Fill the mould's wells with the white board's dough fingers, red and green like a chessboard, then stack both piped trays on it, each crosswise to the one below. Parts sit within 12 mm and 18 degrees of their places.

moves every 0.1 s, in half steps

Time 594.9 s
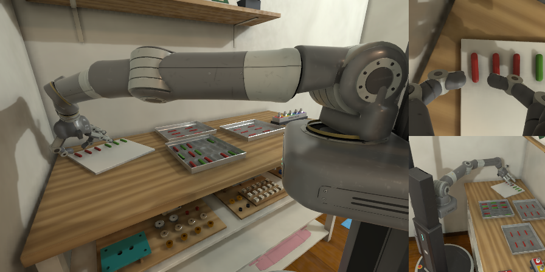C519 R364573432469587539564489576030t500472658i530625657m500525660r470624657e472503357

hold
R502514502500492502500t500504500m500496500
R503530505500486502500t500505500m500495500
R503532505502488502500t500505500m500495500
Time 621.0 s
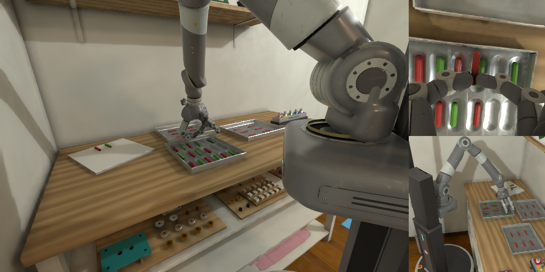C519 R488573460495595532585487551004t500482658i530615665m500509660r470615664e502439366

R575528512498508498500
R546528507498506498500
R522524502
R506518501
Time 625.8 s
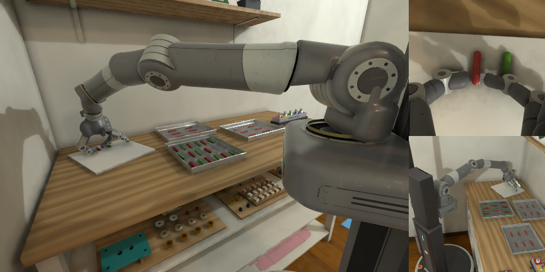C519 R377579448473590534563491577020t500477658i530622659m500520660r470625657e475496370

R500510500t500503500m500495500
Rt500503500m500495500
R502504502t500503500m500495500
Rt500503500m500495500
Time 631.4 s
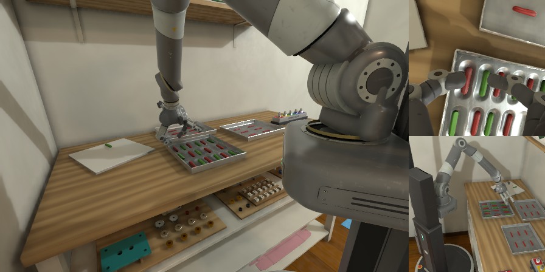C519 R459572451493592538576481562029t500472658i530624657m500525660r470623659e493446353

R367500516500486508500
R367500516500486508500
R367500516500486508500
R369498516500488508500
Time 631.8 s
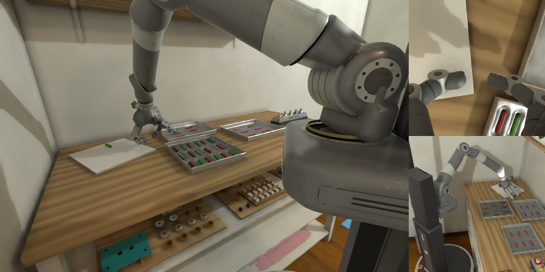C519 R429572454485592537570484569029t500472658i530624657m500525660r470623659e486457356

R366498517500488508500
R368500518500486508500
R379500516499488508500
R391498516499490508500
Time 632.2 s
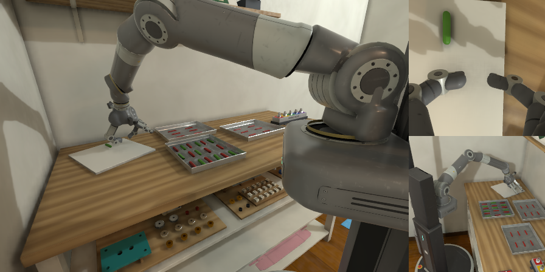C519 R404572457479591534565487575029t500472658i530624657m500525660r470623659e479473363

R401498516500490508500
R412498514500490508500
R431500511501492506500
R457504510499496506500
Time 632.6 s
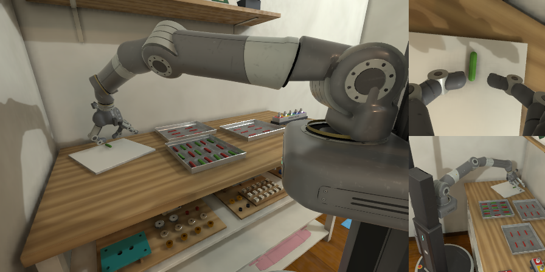C519 R385573459474591533560489579029t500472658i530624657m500525660r470623659e477489374

R480508508
hold
R498500502
hold
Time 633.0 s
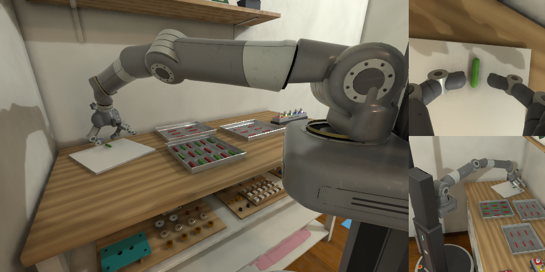C519 R382574459472590532560491579029t500472658i530624657m500525660r470623659e478493377

hold
R502514502502502500500t500505500m500495500r500502498
R500528502502506500500
R498530502500506500500m500495500
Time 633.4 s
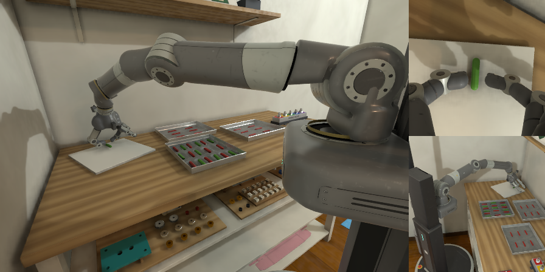C519 R382577460472590533562490578022t500476658i530624657m500521660r470622659e477495377

R500522502500504500500t500503500m500495499
R502514502t500503500m500495500
R500508500t500503500m500495500
Rt500504500m500495500
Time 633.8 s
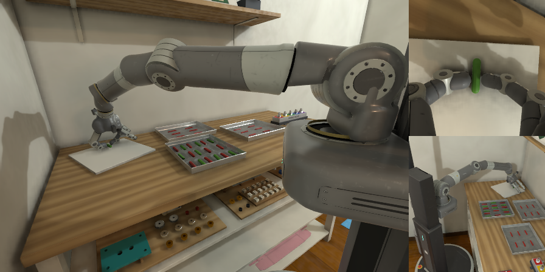C519 R382580460473590534563490577013t500479657i530624657m500516660r470622659e477497377

R502504500m500495500
R502504500t500504500m500495500
Rt500504500m500495500
R500496500t500504500m500495500
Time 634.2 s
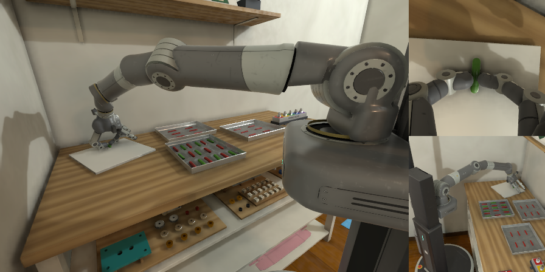C519 R382580460473590534563491577005t500483658i530624657m500511661r470622659e477497377

R502488500t500500499i500499501m500498499r500502498
R506478499500502500500i500496504m500498498r500500499
R514468499t500502499i500495504m500496497r500499501
R540470495500504498500i500493506r500499500
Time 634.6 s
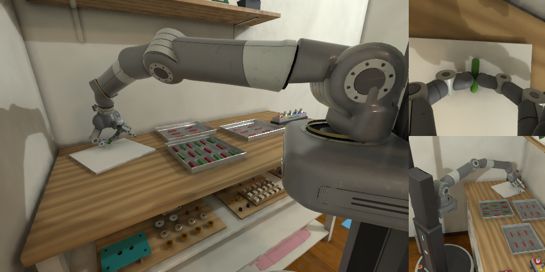C519 R385575460473590534564491576004t500483658i530620661m500510660r470619662e477493375

R565476492500506498500i500494504m500497499r500501499
R586480488498508498500i500496503e507414442
R598482486499508496500r500496503
R609490486497510495500i500499501
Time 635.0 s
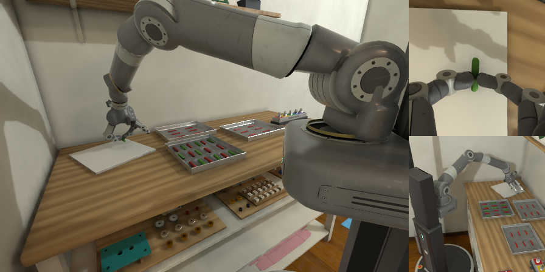C519 R404571457476591535568490572004t500483658i530615664m500510661r470618663e479474364

R617496483497512495500
R621498484497512493500
R621500484497510493500
R621500484497512495500
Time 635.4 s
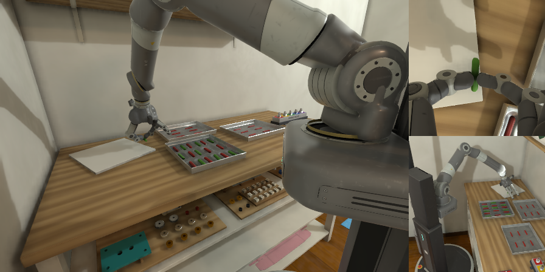C519 R431571454482592535574489567003t500483658i530615665m500510661r470615665e486457358

R623500485497512495500
R623500485497512493500
R621500486497512493500
R621500486497512495500
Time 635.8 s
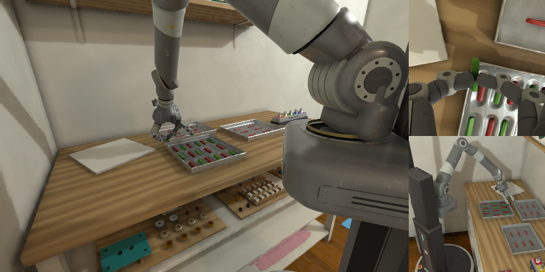C519 R458571450487593535579489560003t500483658i530615665m500510661r470615665e495444356

R623500487497510495500
R623500487497512495500
R621500486497512495500
R619506486497512495500
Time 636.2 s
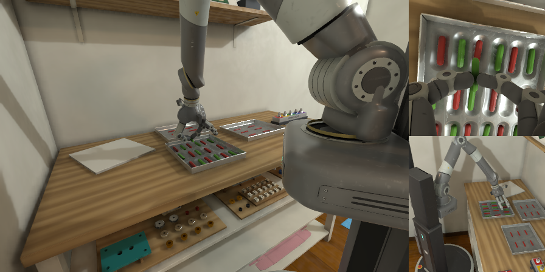C519 R485571447492594534583488554003t500483658i530615665m500510661r470615665e506434358

R615514485497510495500
R598522488497508495500
R575528492496508497500
R546528494
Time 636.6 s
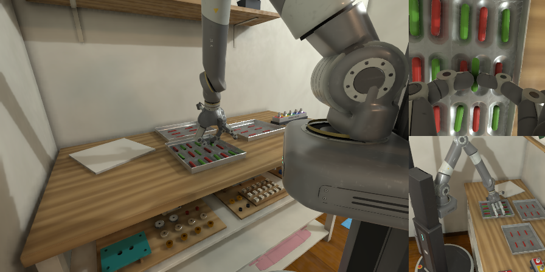C519 R504576444496595532586487549003t500483658i530615665m500510661r470615665e515429366

R521526498
R506520499
R502514498
R500506500
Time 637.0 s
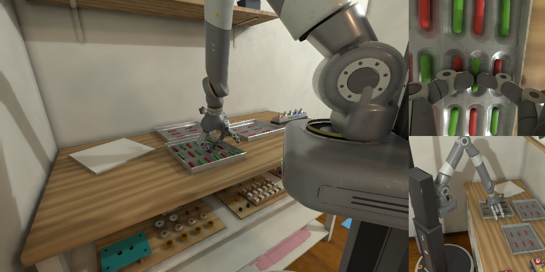C519 R506580444496595532586487549003t500483658i530615665m500510661r470615665e516429371

R500502500500502500500
hold
hold
hold
Rt500501499m500499499
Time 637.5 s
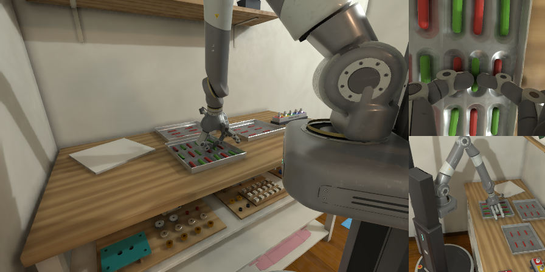C519 R506580444496595532587487548003t500483658i530615665m500510661r470615665e516430371

R500498498t500499500m500501500
Rt500498500m500502500
Rt500497500m500503500
R500498500t500492500i500504497m500511500r500503497
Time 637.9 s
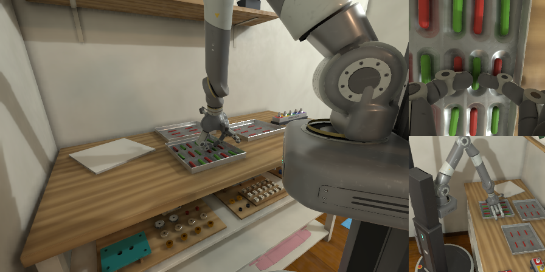C519 R506580443496595532587487548007t500482658i530615665m500512661r470615665e516430371

R500494500t500490501i500507495m500514500r500506495
R500484500t500493500i500508494m500511500r500508494
R500472500i500505495r500506495
R500456500494500501500i500503497r500503497
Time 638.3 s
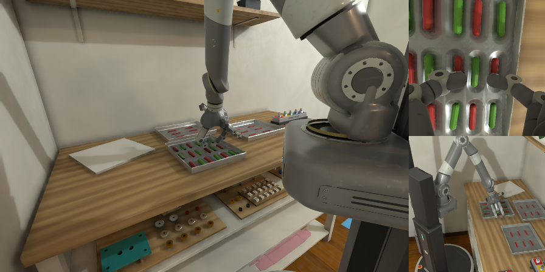C519 R506575443496595531587488548028t500474658i530622660m500525661r470623659e516428367

R500446500486500501500i500503498
R499444504479500504500i500505496
R499448504477502504500i500503497r500503497
R501462504481502503500r500503497
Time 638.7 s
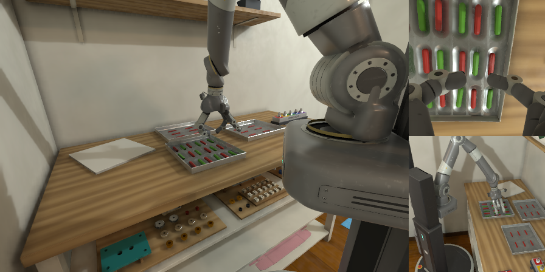C519 R506563444494598517587497549029t500473658i530625657m500525661r470618663e519425363

R500476502487500502500r500503497
R502488500494500501500r500503497
R502496502r500504497
hold
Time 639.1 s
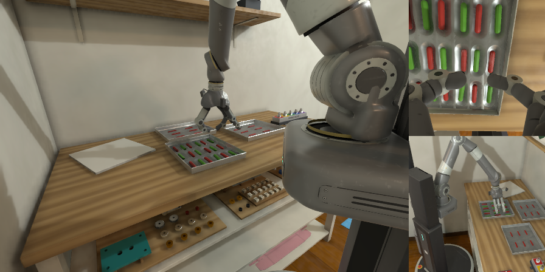C519 R506561444493599513587500549029t500473658i530625657m500525661r470617663e520425363

hold
Rr500505496
Rr500505496
R500500498
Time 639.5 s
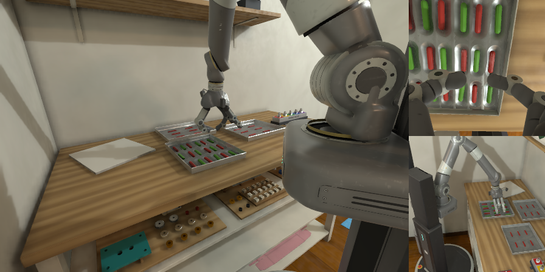C519 R506561444493599513587500549029t500473658i530625657m500525661r470623659e520425363

hold
R500500498r500502498
hold
hold
R496502499500496500500
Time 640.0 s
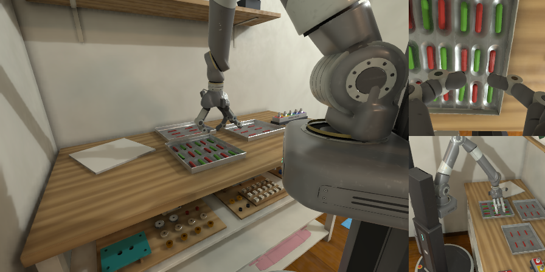C519 R506561443493599513587500549029t500473658i530625657m500525661r470623659e520425363

R490504500498488498500r500503497
R476508498499468496500
R456512494500448492500
R441516491502430490500
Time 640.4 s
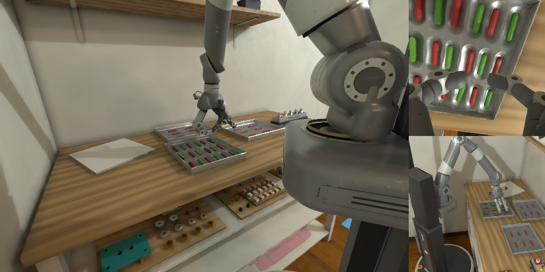C519 R502563443493599512577498563029t500473658i530625657m500525661r470623659e519426365

R427520486502418488500
R422522481507412487500
R421522479508410489500
R421520475510412492500
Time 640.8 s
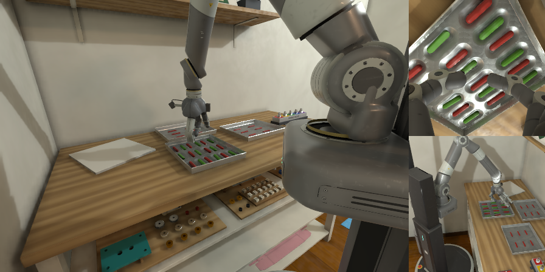C519 R484568439496599512515489598029t500473658i530625657m500525661r470622659e515429367

R426520474509416494500
R432518473509426496500
R447514478509440498500
R468508486506462499500
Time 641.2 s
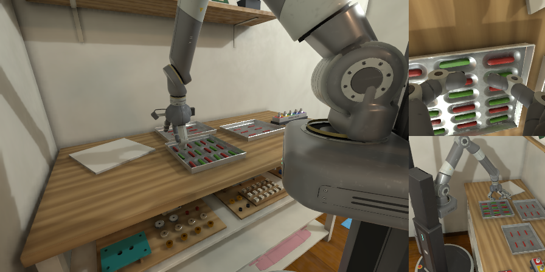C519 R469572433493598516459483590029t500473658i530625657m500525661r470622659e512431367

R485506493502484500500
R494516497
R498526500500500500500
R500528500
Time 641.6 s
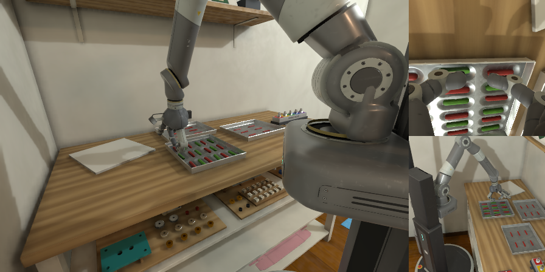C519 R467574432492598516452482586029t500473658i530625657m500525661r470622659e511433369

R500522500
R500516498
R500510500
R500506500
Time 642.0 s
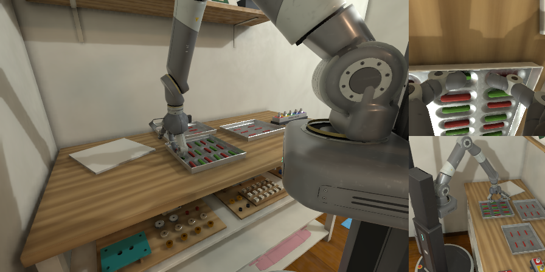C519 R467579432492598516452482586029t500473658i530625657m500525661r470622659e509435370

hold
hold
R500502500
hold
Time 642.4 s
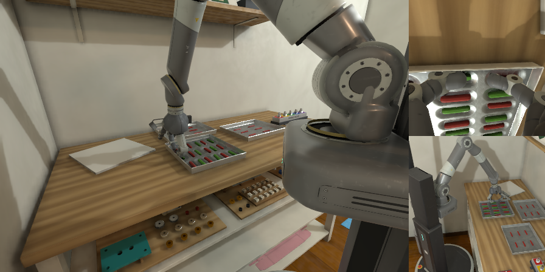C519 R467579432492598516452482586029t500473658i530625657m500525661r470622659e509435370

R502502502502500502500
R506502503502498502500t500499501
R507500503
R509500506
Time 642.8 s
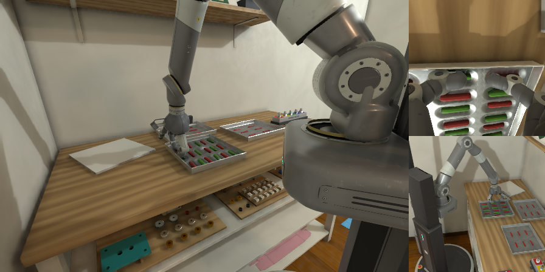C519 R467579433491598516452481586028t500473657i530625657m500525661r470622659e510434371

R511500506
R511500506
R513500508
R513500508
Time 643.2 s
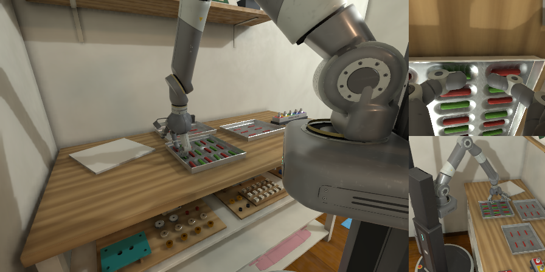C519 R470579434491598516452481586029t500473658i530625657m500525661r470622659e511434372

R513502507
R513502507
R511502506t500498501
R509504506
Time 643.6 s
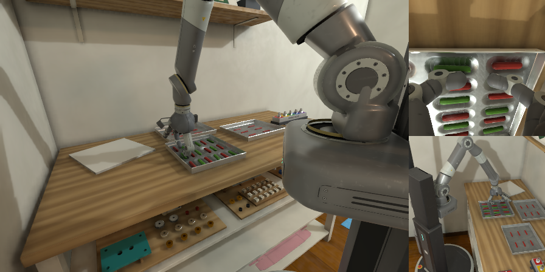C519 R473579436491598516452481586029t500473658i530625657m500525661r470622659e512433374

R507504503t500499500
Rt500501500
Rt500501499
hold
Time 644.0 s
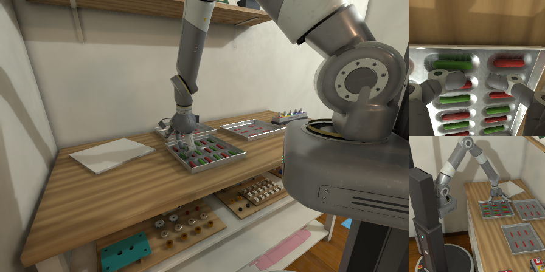C519 R474580436491598517452481586030t500472658i530625657m500525661r470622659e513433375

hold
R500496500
R500490500
R500480500
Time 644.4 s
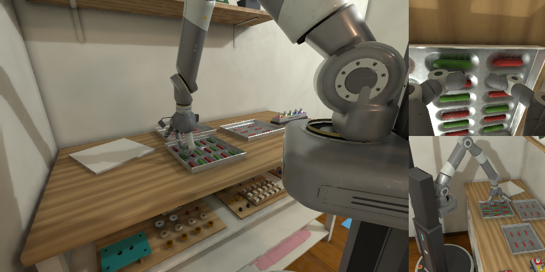C519 R474578436491598517452481585029t500473658i530625657m500525661r470622659e513433374

R500468500
R500456500498500500500
R500448500494500497500
R498446502491500494500
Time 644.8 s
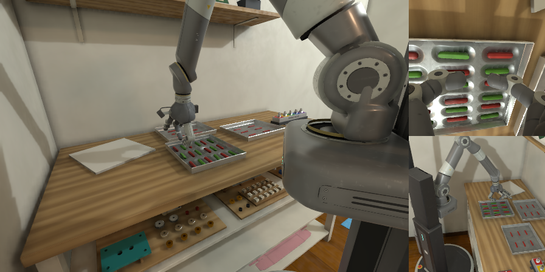C519 R474570436491598515452483586029t500473658i530625657m500525661r470622659e517429370

R500450502487500492500
R500462502485500491500e500500498
R500478502489500494500
R498490500493500497500
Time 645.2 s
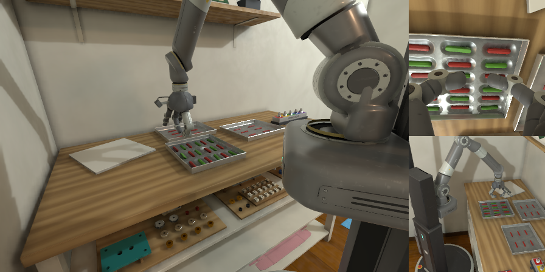C519 R473561436497600506451493587029t500473658i530625657m500525661r470622659e518428370

hold
hold
hold
Rt500497504i500498502m500503503r500501499
Rt500483514i500490508m500518513r500493505
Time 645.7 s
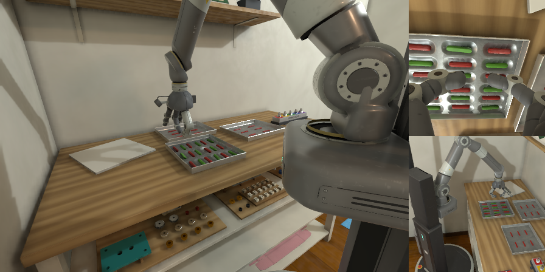C519 R473561436497600505451494587033t500471660i530624658m500527663r470621660e518428370

Rt500459521i500478516m500542519r500480513
Rt500445515i500472517m500553514r500479513
Rt500455506i500476513m500545504r500480510
hold
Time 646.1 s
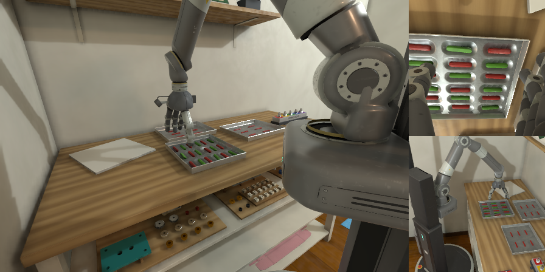C519 R473561436497600505451494587137t500421680i530597675m500581680r470596677e518428370

Rt500487497m500510498
Rt500494497r500499499
Rt500497498i500498500m500500499
Rt500507499i500490501m500491500r500491500
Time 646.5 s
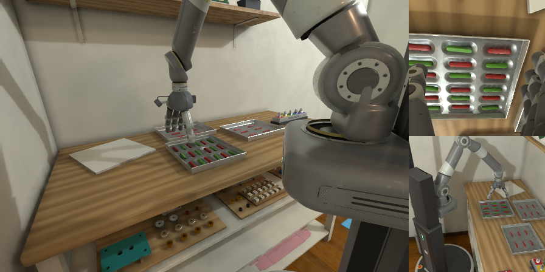C519 R473561436497600505451494587152t500409676i530589678m500589678r470589678e518428370

Rt500511499i500488500m500489499r500488500
R496502501502500500500t500511500i500489500m500489500r500489500
R491504502504500501500t500508499i500490499m500490499r500490499
R487506502506500503500t500507500i500489500m500489500r500489500
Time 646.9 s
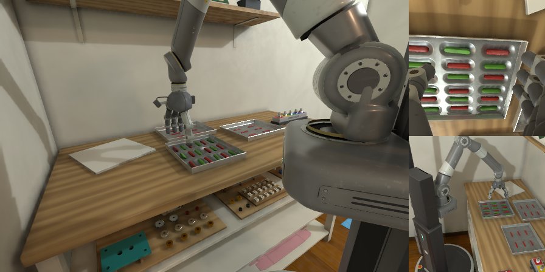C519 R473561436497600506451493587131t500421676i530575678m500575678r470575678e517428370

R485506503506500503500t500506500i500490500m500490500r500490500
R485506503506500503500t500507500i500495500m500495500r500495500
R485508503507500503500t500507500i500497500m500497500r500497500
R485508503507500503500t500501500i500497500m500497500r500498500
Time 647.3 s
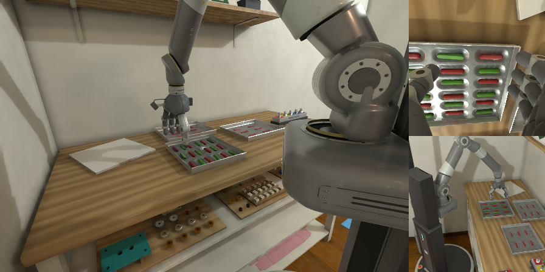C519 R469563437494599511451487586113t500430677i530566678m500566678r470566678e516429369

R485506503506500503500t500512501i500490500m500490500r500490500
R485508505506502503500t500502500i500499500m500499500r500499500
R485508505507502505500t500511500i500496500m500496500r500496500
R485506503507500503500t500498499i500505500m500505500r500505500
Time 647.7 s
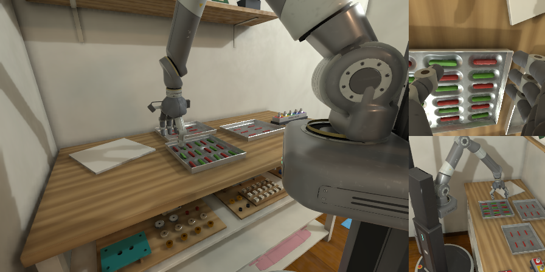C519 R465565438491598516453482586102t500436677i530561678m500561678r470562678e514430368

R489504502506500503500
R492504500
R496502499
R498508500
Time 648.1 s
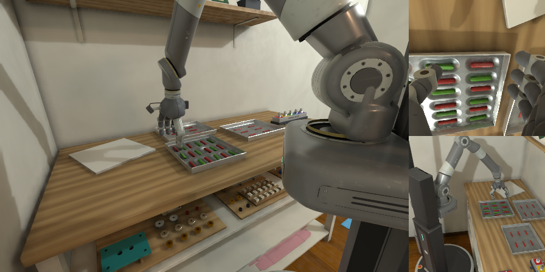C519 R464566439490598518453480586109t500433676i530565678m500565678r470566678e513431368

R500522500502500500500
R500528500
R500528500
R500522500
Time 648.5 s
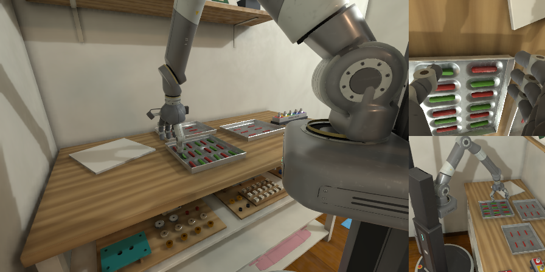C519 R464571439490598518453479586110t500433676i530565678m500565678r470566678e511433369

R500520500
R504514503
R506508503
R509506504
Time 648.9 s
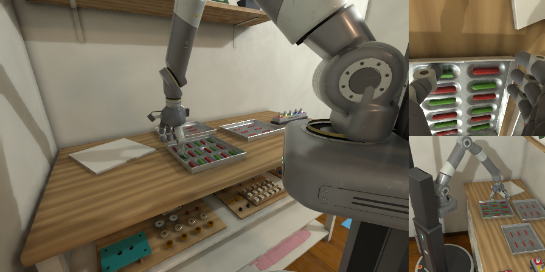C519 R464573439490598518453480586110t500433676i530565678m500565678r470566678e510434371

R509506506
R509504506
R507500505
R506496503
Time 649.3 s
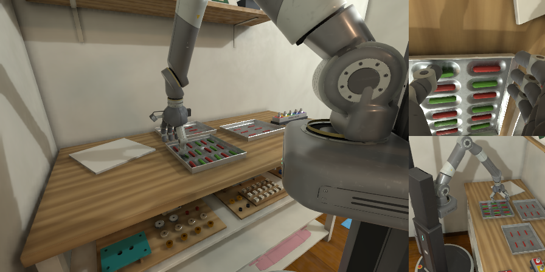C519 R466573440490598518453480586110t500432676i530565678m500565678r470566678e511434372

hold
hold
hold
Rt500499499
